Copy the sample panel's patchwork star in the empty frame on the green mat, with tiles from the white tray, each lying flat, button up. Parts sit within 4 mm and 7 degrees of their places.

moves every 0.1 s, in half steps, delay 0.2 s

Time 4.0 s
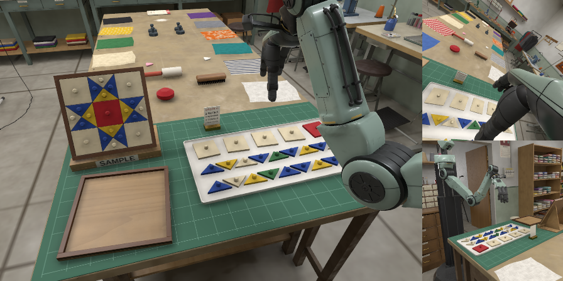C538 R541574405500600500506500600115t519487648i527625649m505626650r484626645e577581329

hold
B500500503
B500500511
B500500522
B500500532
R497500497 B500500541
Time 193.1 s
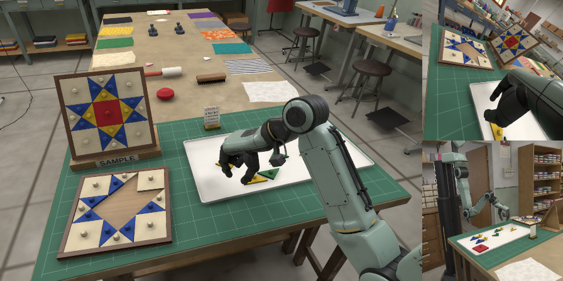C538 R523625371499600500417499555012t520534649i520579650m508552589r486548580e584617296

R599502540501528496500
R599502540500528498500
R599500540500526498500
R599500542501526496500
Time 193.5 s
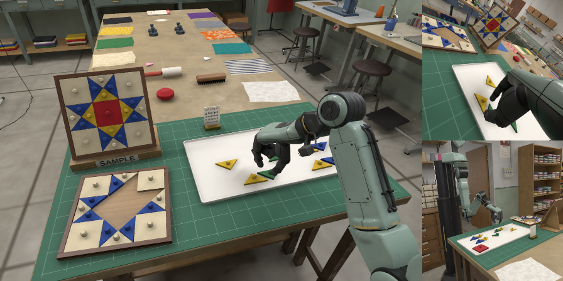C538 R545625380499600500430500571012t520534649i520579650m508552589r486548580e588617294

R601502543501526496500
R599502540500526498500
R599502540500526498500
R599500540500526498500
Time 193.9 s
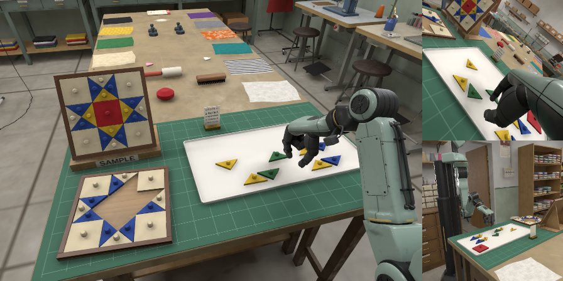C538 R567625389499600500445500584012t520534649i520579650m508552589r486548580e591617296

R597502540500526498500
R592506539500526498500
R578514533499522496500
R558524524501516496500
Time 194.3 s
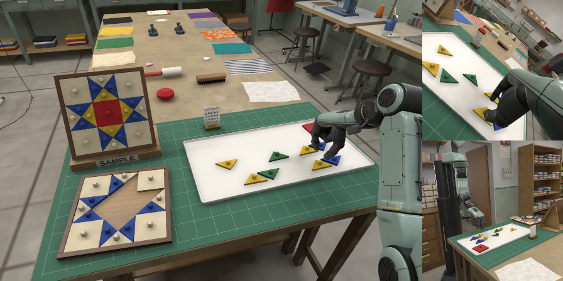C538 R589625397499600500463499593012t520534649i520579650m508552589r486548580e594616301

R536530515500510498500
R515530506
R501522502
R500512500
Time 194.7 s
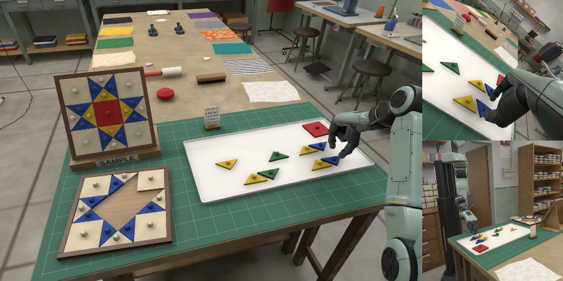C538 R602630402499600499475500597012t519534649i520579650m508552589r486548580e596616303

hold
R500500500
hold
hold
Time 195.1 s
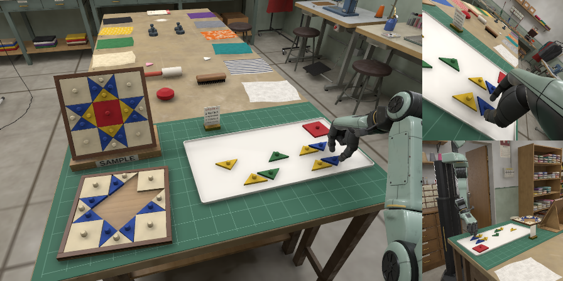C538 R603633403500600500475500597012t519534649i520579650m508552589r486548580e596616302

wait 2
R500510500t500503500i500497500
R498520500t500504500i501495500
R498520500t500504500
R500512500t500504500i501495500
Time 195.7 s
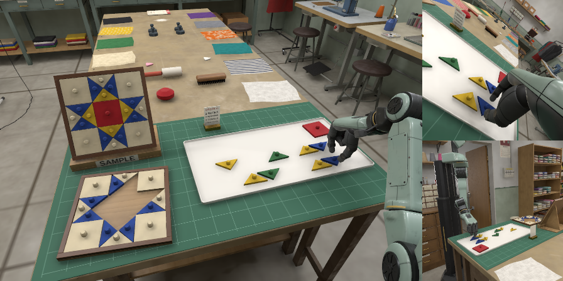C538 R603634403500600500475500597010t520536649i521577650m508552589r486548580e595616301

Rt500504500i500495500
R500502500t500504500i500495500
Rt500504500i500495500
R500498500t500503499i500497499
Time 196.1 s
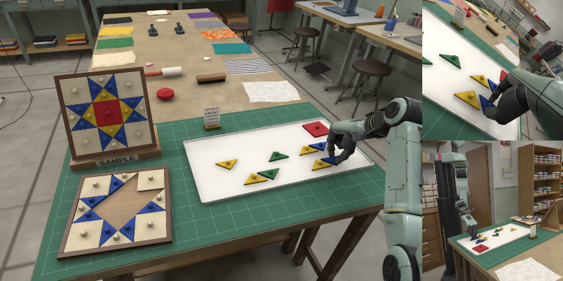C538 R602636403500600500475500597002t520540649i521571650m508552589r486548580e595616300

R500488500t500506498i501494498m500500497r500501497
R498472500t501510497i502490496m500500496r500500496
R492456498
R481448495t501511497i502490497m500500496r500500497
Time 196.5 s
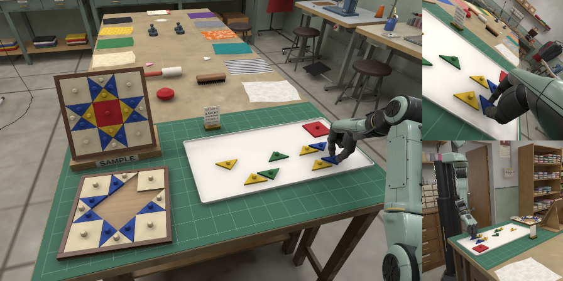C538 R602635403500600500475500597001t520541649i521570650m508552588r486549578e595616300

R453452489m500500496r500500497
R427464480i501490497m500500496r500500497
R407480476500502500500t501510497m500500496r500501497
R397492473m500500496r500501497
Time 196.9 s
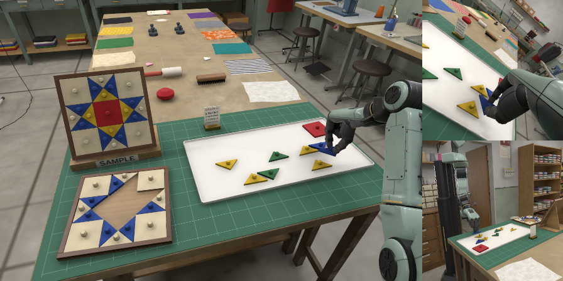C538 R595624401500600500475500597000t520542649i522570650m508552582r486549574e595616303

R395498473
R397500473500502502500m500501497r500501497
R398500471
R395500473
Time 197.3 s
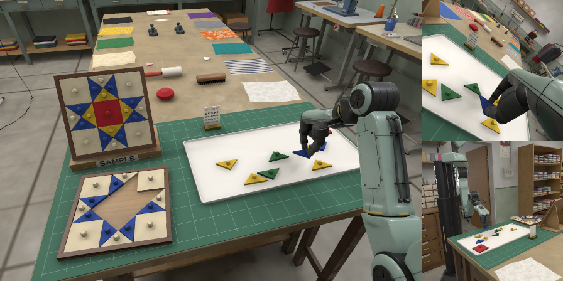C538 R572622395501600500477500597000t520542648i521570650m508553578r486550570e590616299

R395500473500502502500m500501499r500502498
R397500473
R397500473
R397500473500500502500
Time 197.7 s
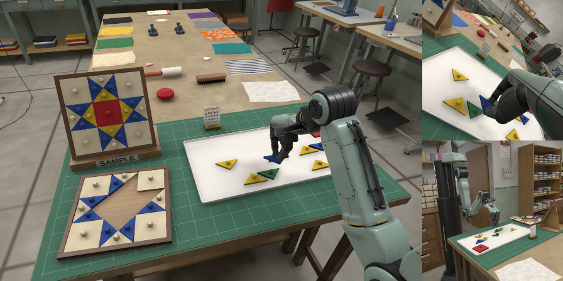C538 R549622389500600500479500598001t520542648i521570650m508554576r486552567e586617297

R397500473
R397500473500502500500
R395500473
R395500473
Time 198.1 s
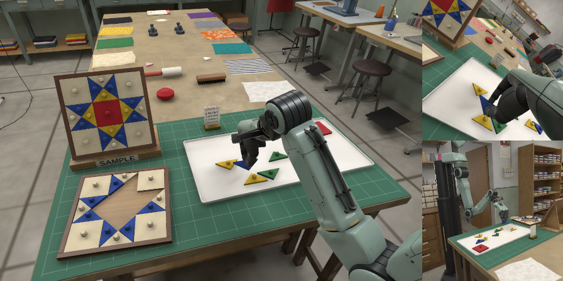C538 R526622383500600500479500598001t520542648i521570650m508554576r486552567e580616299

R397500473500502502500
R397498473
R398498471
R398500471500500502500
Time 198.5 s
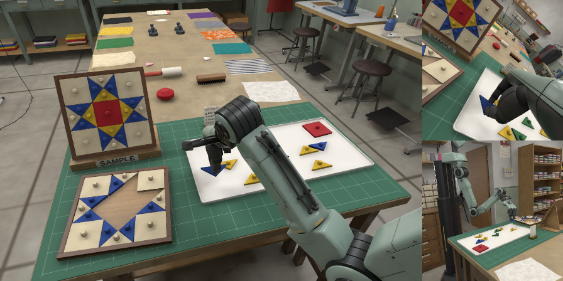C538 R502623378501600500481500598001t520542648i521570650m508554576r486552567e569613303

R397500473500502502500
R397500473
R401502474
R411506477500502502500
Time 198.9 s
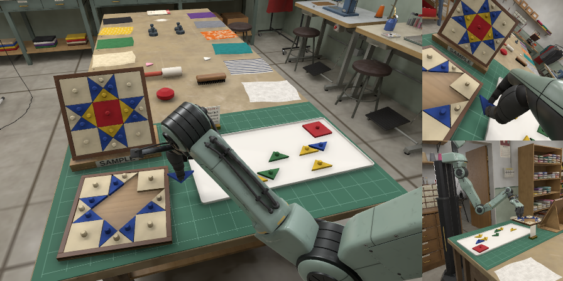C538 R479623372501600500482500598001t520542648i521570650m508555576r486552567e555609305

R430514481
R452524486
R477530494
R494526499
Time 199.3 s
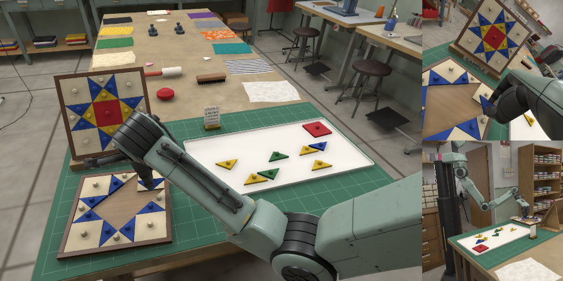C538 R461625367501600500484500599001t520542648i521570650m508555576r486552567e542603306

R502516500
hold
hold
R500500500
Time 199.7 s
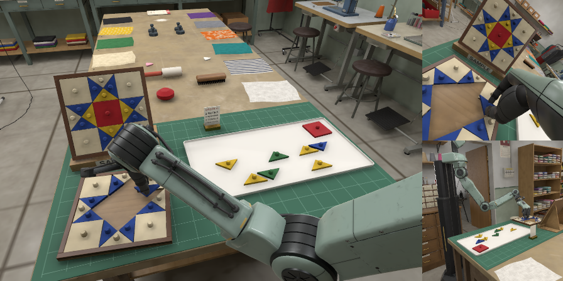C538 R459630366500600500483500599001t520542648i521570650m508555576r486552567e542603305

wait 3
R500508500500496500500
R500518500500494500500
R500522502
R500520502
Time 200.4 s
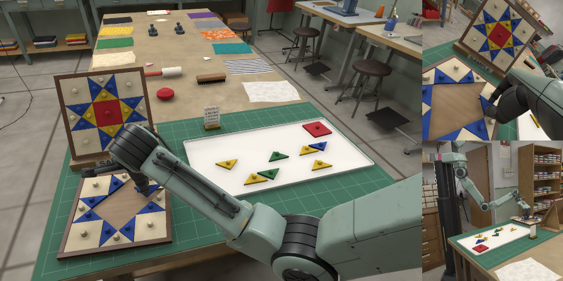C538 R459630366500600500482500598001t520542648i521570650m508555576r486552567e543603305

R503514503
R507508504
R507504504
R507502504
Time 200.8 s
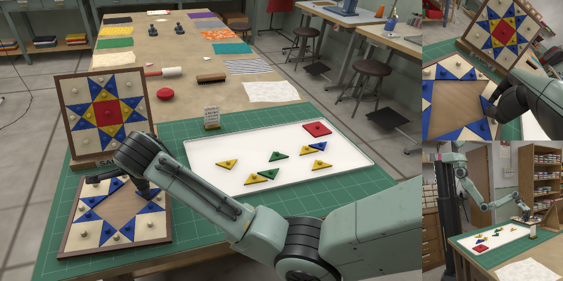C538 R459635367500600500481500598001t520542648i521570650m508555576r486552567e544604305

R503502503
R501504502
hold
hold
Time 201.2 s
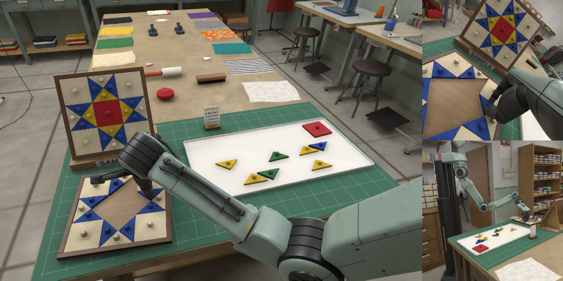C538 R460636368500600500481500598001t520542648i521570650m508555576r486552567e545604305

hold
Rt500505499i501495499
Rt500501500i500500501
Rt500499500i500501500
hold
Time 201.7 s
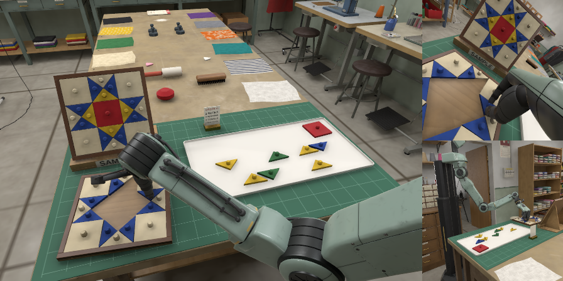C538 R460636368500600500481500598001t520542649i521570650m508554576r486552567e545604305

Rt500500499i499502499
Rt500499500
Rt500496500i499507500m500500501r500500501
Rt501493500i499510500m500501504r500498505
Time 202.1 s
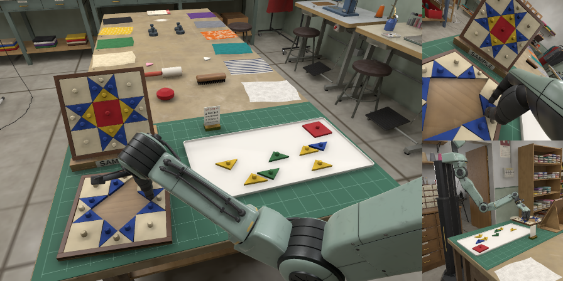C538 R461636368500600500481500598004t519539649i521570650m508554576r486552567e545604305

Rt501495500i499510500m500498508r500496508
Rt500498500i499507500m500498509r500497508
R500490500i500501500m500499507r500499506
R500474500i500498500m500500503r500500505
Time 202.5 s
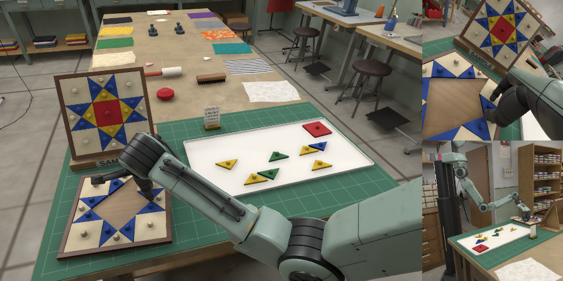C538 R461636368500600500481500598014t520534649i521579650m508554580r486550572e545604305

R511460505500496500500i500497500m500500503
R530456511500494500500i500497500
R553462521500490500500m500500502
R575476530500484498500
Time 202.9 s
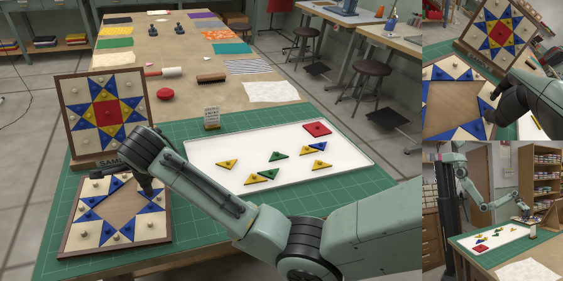C538 R461631368500600500480500598014t520534649i520580650m508553587r486548579e545604305

R590490536500482498500
R594498537498480500500
R596500537498480500500
R596500537500482500500
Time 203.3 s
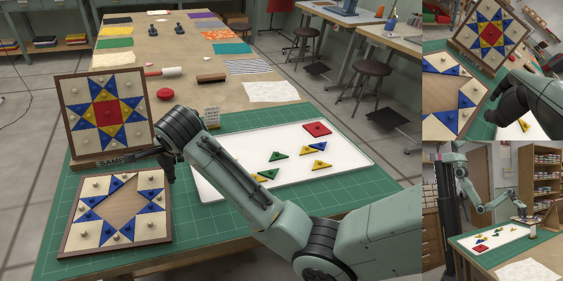C538 R477625374500600501469499595013t520534649i521578650m508552589r486549580e555608306

R596500537500480500500
R597500540500480498500
R595500539500482498500
R595500539500482500500
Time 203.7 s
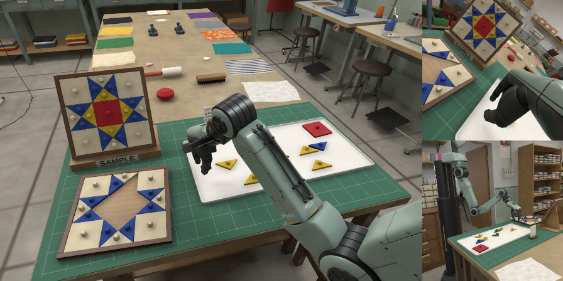C538 R498625382499600500454500589013t520534649i521578650m508552589r486549580e569613306

R596502537500480500500
R596500537500480500500
R596500537500482498500
R595500539499482498500
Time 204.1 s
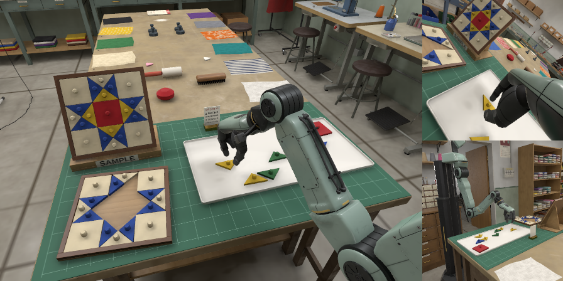C538 R520625391499600500441499581013t520534649i521578650m508552589r486549580e578614306

R595500539499480498500
R595500539500480500500
R596500537500482500500
R596500537500482498500
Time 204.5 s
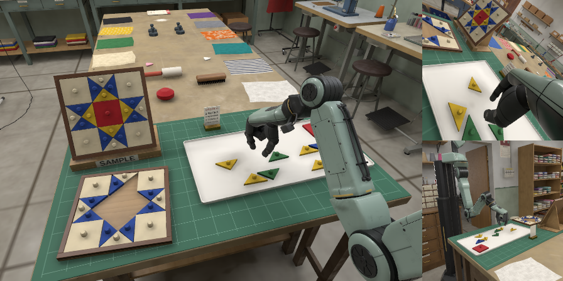C538 R542625399500600500429500571013t520534649i521578650m508552589r486549580e584614311

R595500539500480498500
R593500539499480498500
R595500539499482498500
R596500537500482500500
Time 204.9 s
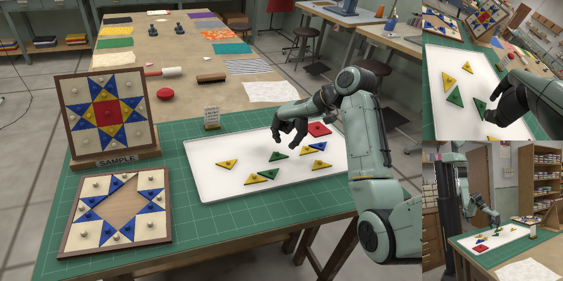C538 R563625408499600501419499559013t520534649i521578650m508552589r486549580e591611319

R592502537500482500500
R586504535500482498500
R572512528500486498500
R551524518500490498500
